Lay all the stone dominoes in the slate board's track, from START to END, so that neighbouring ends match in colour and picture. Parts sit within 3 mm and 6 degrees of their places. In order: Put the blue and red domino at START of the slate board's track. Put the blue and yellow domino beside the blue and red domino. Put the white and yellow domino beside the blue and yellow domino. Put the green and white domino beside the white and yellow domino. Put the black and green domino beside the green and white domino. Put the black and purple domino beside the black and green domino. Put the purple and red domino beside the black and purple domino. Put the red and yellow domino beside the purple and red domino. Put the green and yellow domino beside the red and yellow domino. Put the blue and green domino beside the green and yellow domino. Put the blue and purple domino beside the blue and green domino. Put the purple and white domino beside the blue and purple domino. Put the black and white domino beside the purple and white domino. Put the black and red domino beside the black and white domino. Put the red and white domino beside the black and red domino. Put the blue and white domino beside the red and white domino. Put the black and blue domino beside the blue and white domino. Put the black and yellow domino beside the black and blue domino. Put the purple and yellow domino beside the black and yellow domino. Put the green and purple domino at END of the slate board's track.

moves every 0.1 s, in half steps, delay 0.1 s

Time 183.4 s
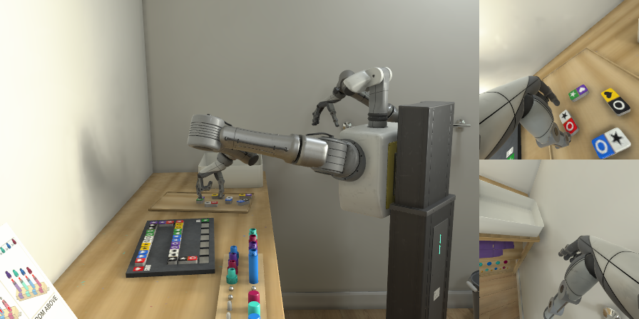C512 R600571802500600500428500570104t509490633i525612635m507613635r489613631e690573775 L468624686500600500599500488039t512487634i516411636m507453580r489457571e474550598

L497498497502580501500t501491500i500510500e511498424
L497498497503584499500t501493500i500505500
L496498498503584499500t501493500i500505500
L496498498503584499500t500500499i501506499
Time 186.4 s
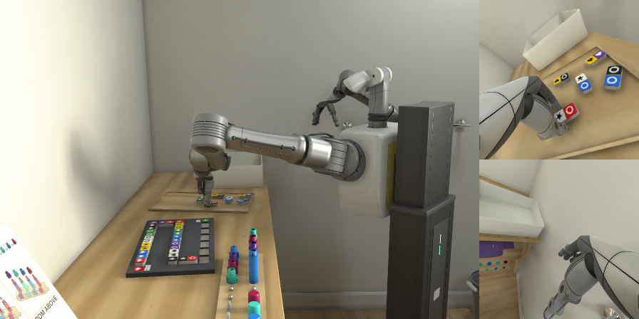C512 R600571802500600500428500570104t509490633i525612635m507613635r489613631e689573775 L466630686500600500506500400012t515469634i516429635m507453581r489457571e478547579

Lt500497499i500503499m500500499
L501500498t500492497i501508497m500500497r500500498
Lt501486496i502514496m500500496r500500497
Lt501485496i502514496r500500497
Lt501485496m500500497r500500497
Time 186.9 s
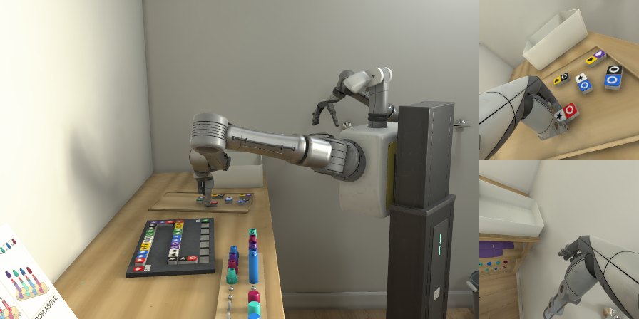C512 R600571802500600500428500570104t509490633i525612635m507613635r489613631e689573775 L466631686500600500506500400010t516468634i517431635m507453577r489456569e477547579

L503492499t501485496m500500497r500500497
L503482499t501486496m500500497r500500497
L501470498t501486496m500500497r500499497
L501462494502502501500t501486496m500500497r500499497
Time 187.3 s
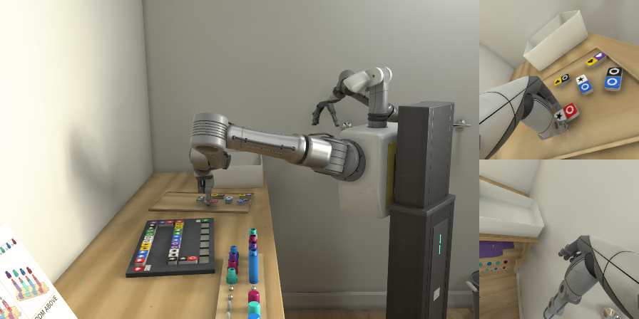C512 R600571802500600500428500570104t509490633i525612635m507613635r489613631e689573775 L466628686500600500506500400010t516467634i516431635m507452574r489456565e478547579

L503458475500508500500t501486496m500500497r500499497
L502458448500516500500t501486496m500500497r500499497
L504470420500528500500t501486496m500500497
L506486397500536500500t501486496m500499498r500499499
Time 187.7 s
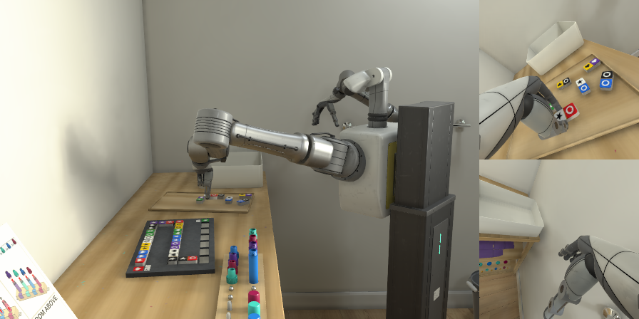C512 R600571802500600500428500570104t509490633i525612635m507613635r489613631e689573775 L466621679500600500498500400010t516467634i516431635m507452570r489455561e481543573

L507496380498542499500t500486496r500499499
L507498371498546499500t500486496
L506498366498548499500t500486496
L506498366499548497500t500486496
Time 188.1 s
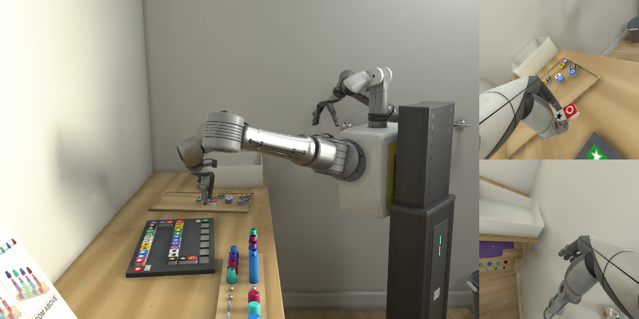C512 R600571802500600500428500570104t509490633i525612635m507613635r489613631e689573775 L467620655499600501468500405010t516467634i516431635m507451568r489454560e489543557

L506498366499548497500t500486496
L506500366496548498500t500486496
L506500366496548498500t500486496
L506500366496548498500t500486496
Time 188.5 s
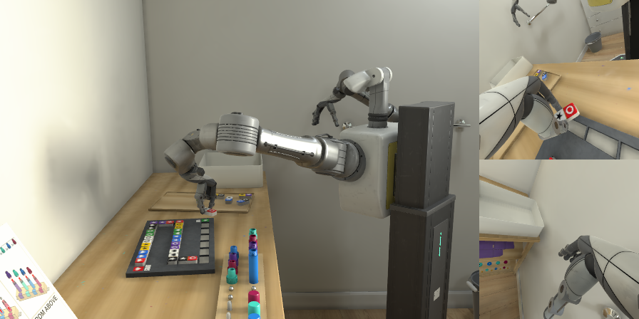C512 R600571801500600500428500570104t509490633i525612635m507613635r489613631e689573775 L468620628499600501439500421010t516467634i516431635m507451568r489454560e498543544

L505500366496548498500t500486496
L505500366496548498500t500486496
L507500365496548498500t500486496e534502469
L507500365498548499500t500486496e534506469
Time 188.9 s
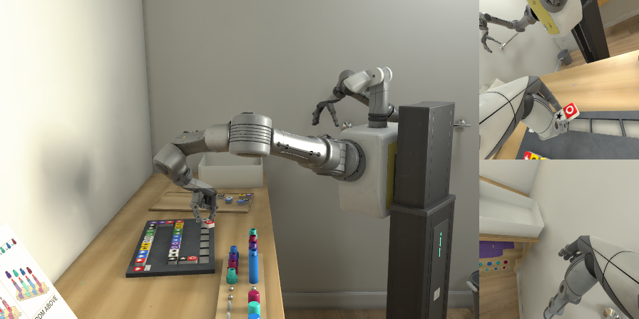C512 R600571801500600500428500570104t509490633i525612635m507613635r489613631e689573775 L469620601500600501416500446010t516467634i516431635m507451568r489454560e506543536

L507502365497548501500t500486496
L506504368496546500500t500486496
L506510382496542500500t500486496
L504516401496536498500t500486496
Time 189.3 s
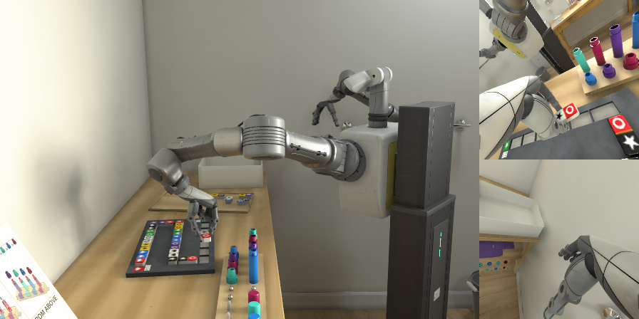C512 R600571801500600500428500570104t509490633i525612635m507613635r489613631e689573775 L471620574499600502403500476010t516467634i516431635m507451568r489454560e514544529

L504522425496526498500t500486496
L505524447496518500500t500486496
L504518471t500486496
L502506490497504501500t500486496
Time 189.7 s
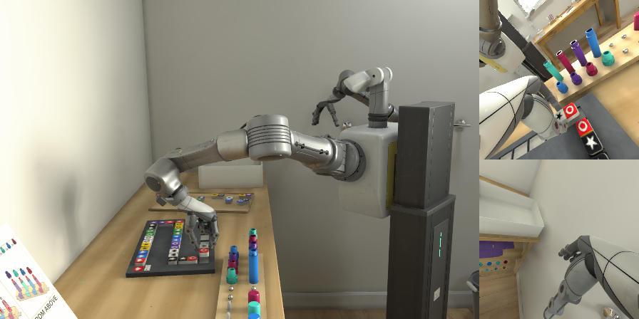C512 R599571801500600500428500570104t509490633i525612635m507613635r489613631e689573775 L471625560500600501400500493010t516467634i516431635m507451568r489454560e517543527

Lt500486496
Lt500486496
Lt500486496
Lt500486496
Lt500486496
L504498502t500486496
Lt500486496
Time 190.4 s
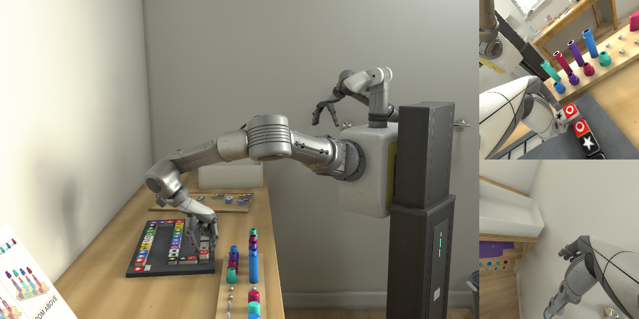C512 R599571801500600500428500570104t509490633i525612635m507613635r489613631e689573775 L471626560500600500400500493010t516467634i516431635m507451568r489454560e517543527

Lt500486496
Lt500486496
Lt499486496
L501502498t499486496
L501508498500498500500t499486496
L500512500t499486496
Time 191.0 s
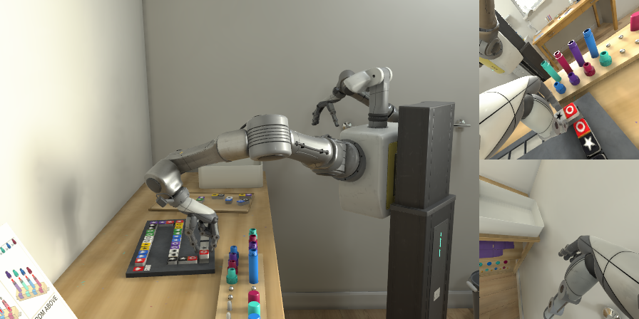C512 R600571801500600500428500570104t509490633i525612635m507613635r489613631e689573775 L471626560500600500400500493010t516467634i516431635m507451568r489454560e517543527

L502512501500498500500t499486496
L503508499t499486496
L503506499t499486496
Lt499486496
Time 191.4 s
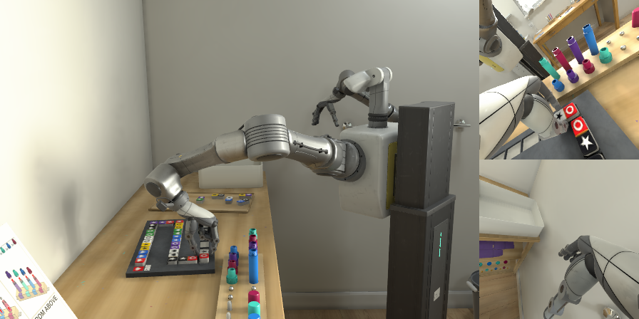C512 R599571801500600500428500570104t509490633i525612635m507613635r489613631e689573775 L471629560500600500400500492010t516467634i516431635m507451568r489454560e516543528

Lt499486496
Lt499486496
Lt499486496
Lt499486496
Lt499493498i501507498
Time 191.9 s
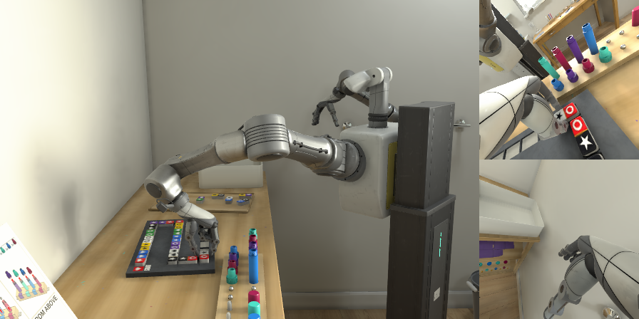C512 R599571801500600500428500570104t509490633i525612635m507613635r489613631e689573775 L471629560500600500400500492010t516467634i516431635m507451568r489454560e516543528

Lt500499500i500501500
Lt500501500i500499500
hold
Lt500501500i500499500
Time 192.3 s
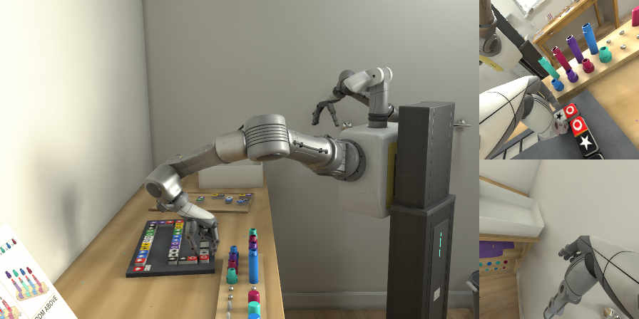C512 R600571801500600500428500570104t509490633i525612635m507613635r489613631e689573775 L471629560500600500400500492013t515469634i516429635m507451568r489454560e516543528

hold
Lt499503500i500497500
hold
Lt499503500m500501503r500501503
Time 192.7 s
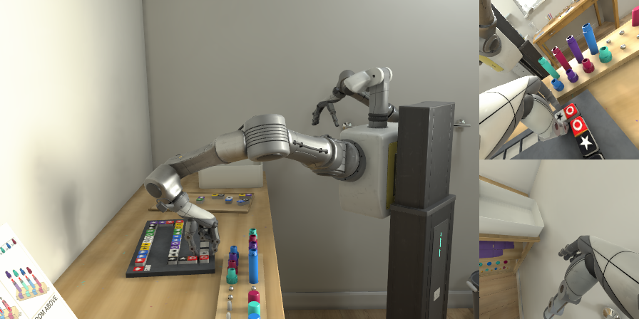C512 R600571801500600500428500570104t509490633i525612635m507613635r489613631e689573775 L471629560500600500400500492016t515471634i516427635m507451568r489454560e516543528

Lt500502500m500502507r500501506
Lt500502500i500499500m499502508r500501507
Lm499500507r500501506
L503492499m500500502r500501505
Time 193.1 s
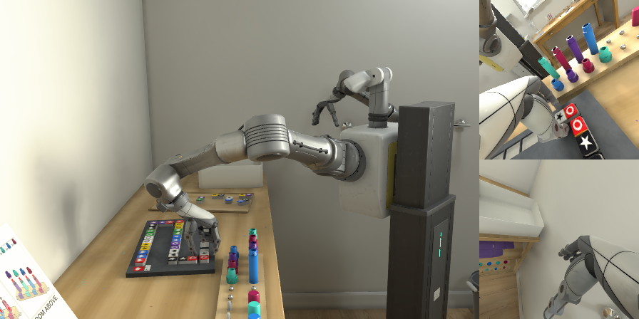C512 R600571801500600500428500570104t509490633i525612635m507613635r489613631e689573775 L471629560500600500400500492018t515474634i516425635m507454576r489455567e516543528

L503482499m500500502r500501503
L503466499m500500502r500501502
L503448499
L499450513500492500500m500499502e510504492
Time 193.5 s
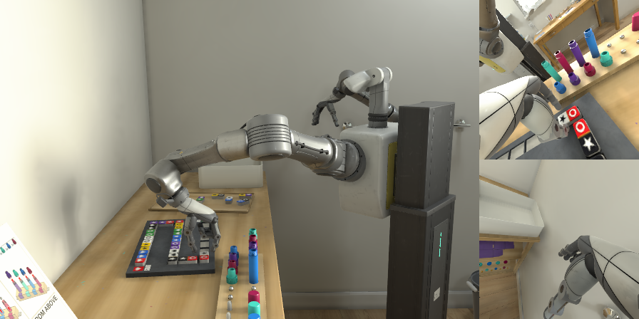C512 R599571801500600500428500570104t509490633i525612635m507613635r489613631e689573775 L472624560500600500400500492019t515474634i516424635m507454579r489457571e517543527

L495468535501478503500
L492486565499462506500
L490494592498446510500
L489496614495434511500
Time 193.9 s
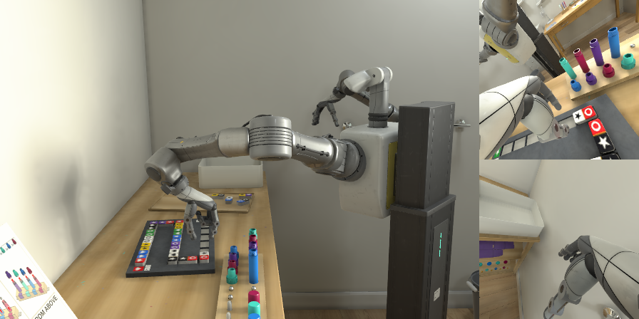C512 R599571801500600500428500570104t509490633i525612635m507613635r489613631e689573775 L470619569497600499404497473019t515474634i516424635m507453580r489457571e518544527

L492498626494426513500
L496498633491422514500
L497498635491418516500
L499498636490418513500
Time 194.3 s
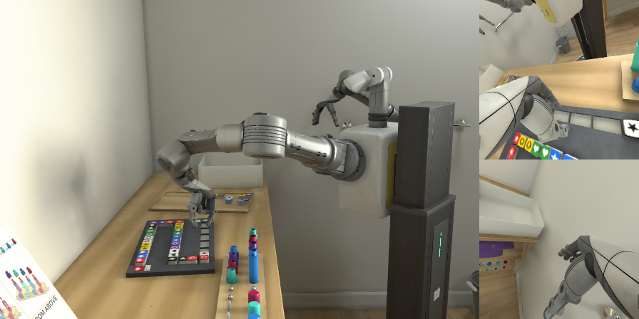C512 R600571801500600500428500570104t509490633i525612635m507613635r489613631e689573775 L468618595491599488431485429019t515474634i516424635m507453580r489457571e515543529

L504498636491420509500
L506498635495420506500
L509500634496420505500
L512500631501420503500
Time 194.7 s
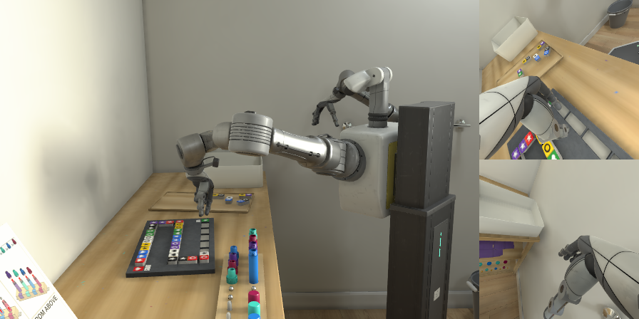C512 R600571802500600500428500570104t509490633i525612635m507613635r489613631e689573775 L468618622496597476482475405019t515474634i516424635m507453580r489457571e506542536

L515498630505420503500
L519498630509420504500
L525498628511422505500e436514581
L529500628514420509500e433514597
